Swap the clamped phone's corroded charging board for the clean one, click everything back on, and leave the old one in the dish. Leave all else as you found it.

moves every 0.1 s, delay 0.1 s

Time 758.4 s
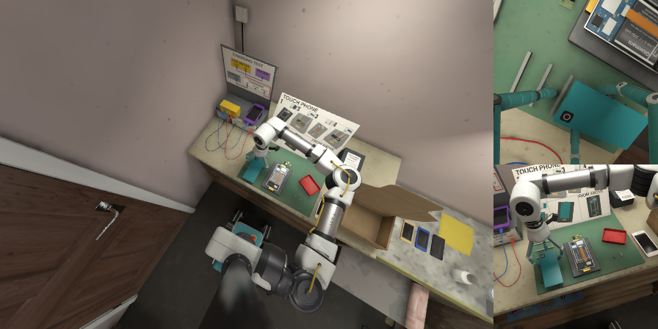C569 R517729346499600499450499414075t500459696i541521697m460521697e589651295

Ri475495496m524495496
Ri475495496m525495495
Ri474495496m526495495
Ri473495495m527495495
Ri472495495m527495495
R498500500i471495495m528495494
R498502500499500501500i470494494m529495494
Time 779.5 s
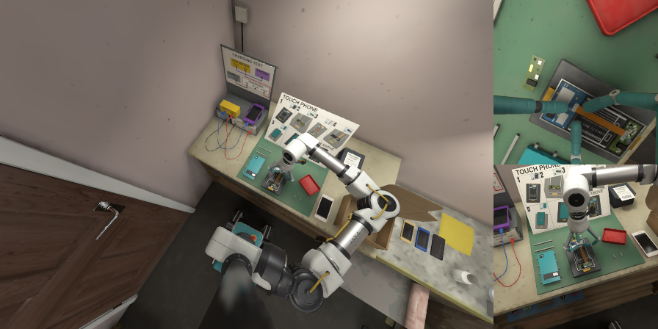C569 R550731329500600500451500413023t500482667i516509667m485509667e617652272

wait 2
R499501500
R498504500
R498506499
R498507499
R499505499501500501500
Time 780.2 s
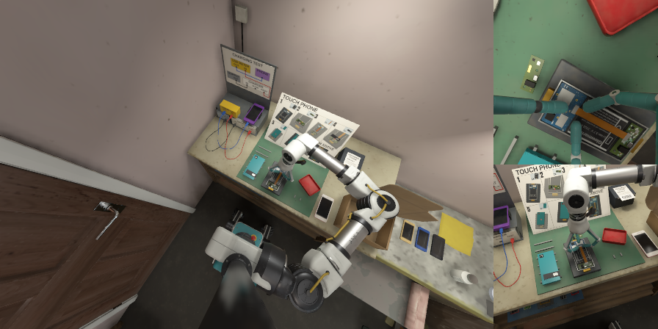C569 R550733329500600500451500413023t500482667i516509667m485509667e617653272

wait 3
R498499500
hold
hold
R498499500
hold
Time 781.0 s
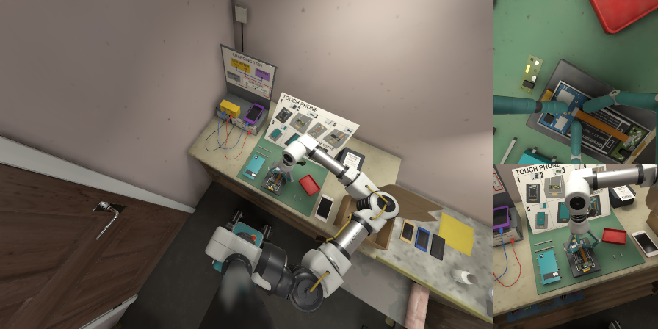C569 R550734329499600501451500413024t500482667i516509667m485509667e618653271

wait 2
Rt500503500i497499500m502498500
Rt500505500i496498500m504497500
Rt500505500
Rt500505500i496498500m504498500
Rt500505500i496498500m504498500
Rt500505500i496498500m504498500
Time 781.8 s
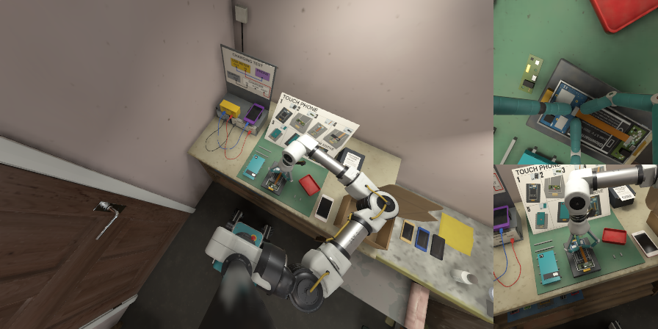C569 R550734329499600501451500413012t500488667i511506667m489506667e618653271

Rt500505500i501500500m500500501
Rt500505500
Rt500502498i497498498m503498498
Rt500501498i493496497m506496497
Rt500501498m507496496
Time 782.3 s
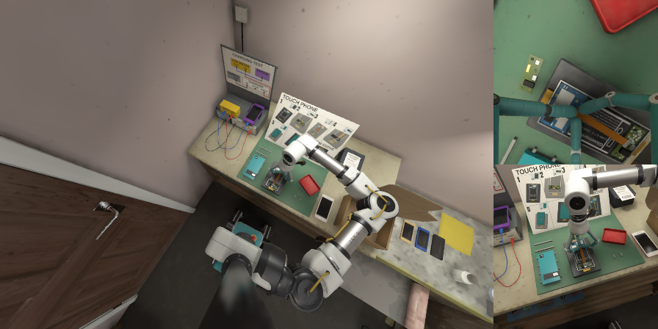C569 R550734329499600501451500413006t500494667i511505667m490505668e618653271

Rt500502499m507497497
Rt500504498i493498497
Ri492497496m508497496
Rt500505498i491497496m509496496
Rt500505497i490496495m510496495
hold
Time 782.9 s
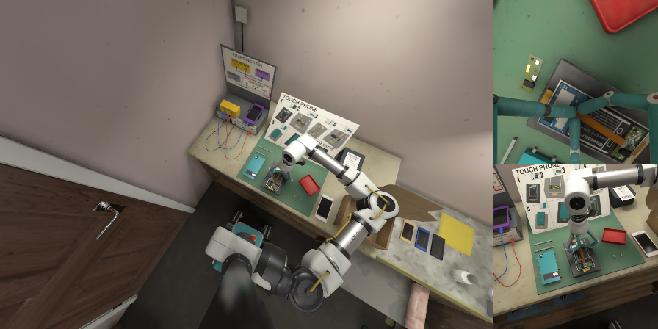C569 R550734329499600501451500413006t500494666i510504667m490504668e618653271

R499497500
R499494500
R498490501
R496485502
R486487510500499499500e490492512
R472492521500498500500e478494525
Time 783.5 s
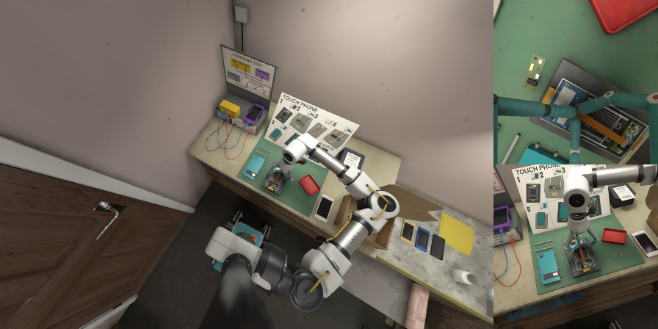C569 R549730330499600501451500413006t500494666i510504667m490504668e617652272

R458498532500497500500
R450502539500496500500
R447504542500495500500
R446505542501495500500
R452508536501496500500
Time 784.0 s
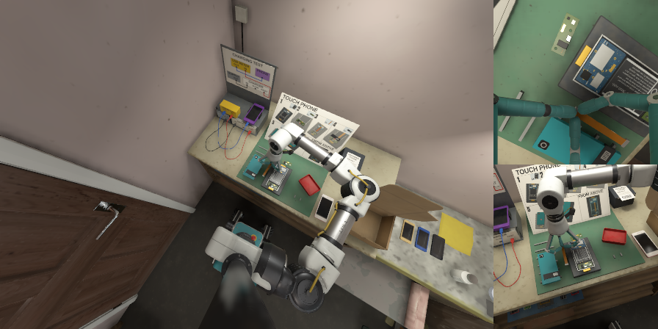C569 R531731344499600500456499410006t500494666i510504667m490504668e600652289

R462511528501497500500i489496495m510495494
R476510518501498500500i490496495
hold
R495502503m510496495
R498500500501500501500
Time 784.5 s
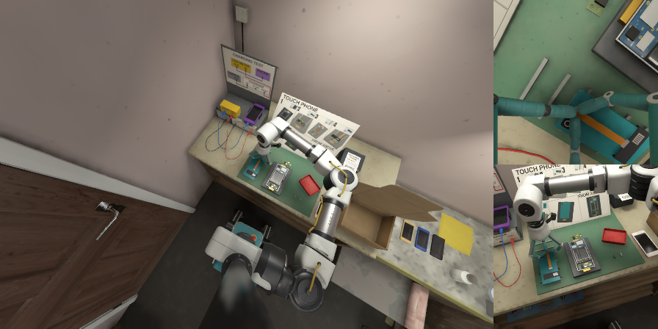C569 R522734352499600500459500409006t500494666i510504667m490504668e590654295

hold
hold
R499501500
R498503500
R498505500500500499500
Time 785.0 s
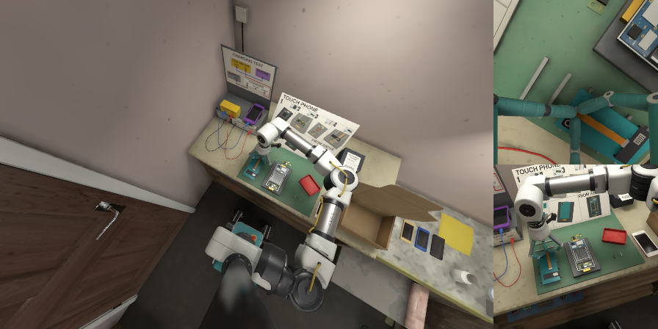C569 R522735352498600501459500409006t500494666i510504667m490504668e591655295

R498506499
R498506499
R499506499500500499500
hold
hold
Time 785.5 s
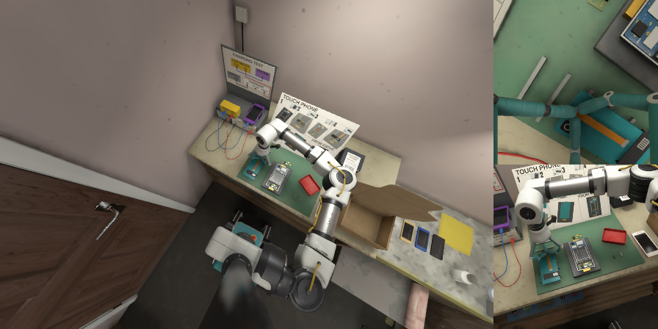C569 R521738352500600501459500409006t500494666i510504667m490504668e590656295

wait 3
Rt500502499i495498498m505498498
Rt500499500i499500500m501500500
Ri501500500m499500500
Rt500498500i502501500m498501500
Rt500497500i503502500m497502500
Rt500497500i503502500m497502500
Rt500492501i504503500m496503500
Rt500493501i502502500
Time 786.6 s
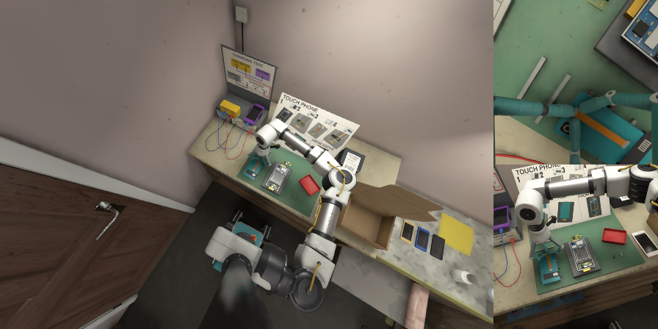C569 R522738352500600501459500409013t500490666i514506667m487506668e590656295

Rt500494501i501502500
Rm500501500
R499495497
R501487493
R506482480500501500500
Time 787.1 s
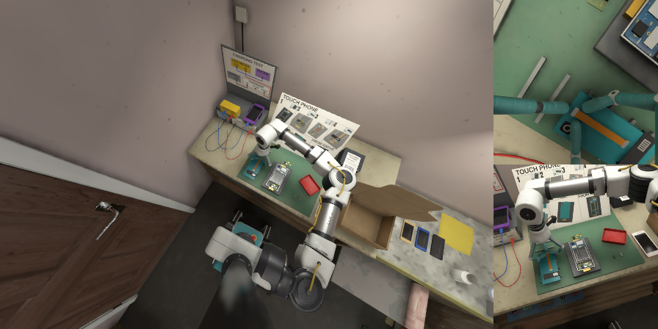C569 R522737351500600501459500409021t500483667i515508667m485509668e590655295

R512482462499502500500
R518486445499504500500
R521489435499504500500
R522490432499505500500
R522491432499504499500
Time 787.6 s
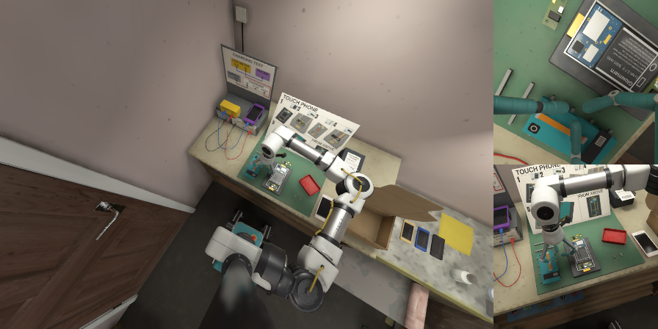C569 R529731332500600501455501411021t500483667i515508667m485509668e604652285

R520494439499504499500
R516500450499503499500
R510504465
hold
hold
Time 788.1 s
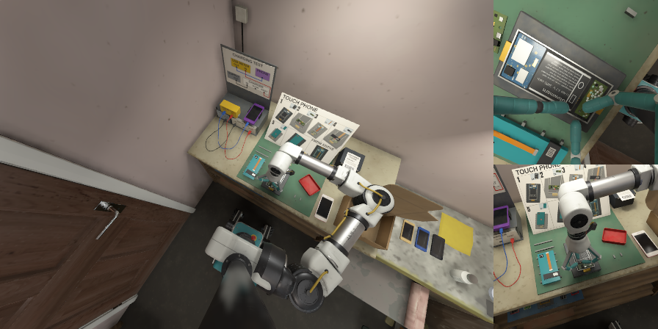C569 R535731314500600501451501413021t500483667i515508667m485509668e614651276

R499500498
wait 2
R499500499t500501499i499500499m501499499
R499502499t500504498i495498498m505497497
R499505499499501500500t500501500i499500500m501499500e502501498
R499506499t500504499i495497498m505498498
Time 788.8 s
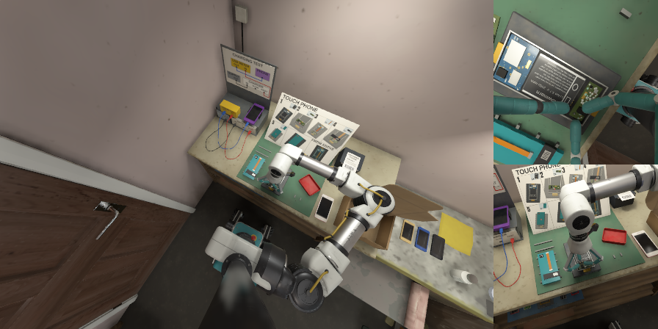C569 R535732313500600500451500413016t500485666i513507666m488507666e615652276

R499505499t500500502i500500502m499501502
Rt500502499i497498499m503498499
Rt500499501i502501501m498501501
Ri501501501
Rm498501501
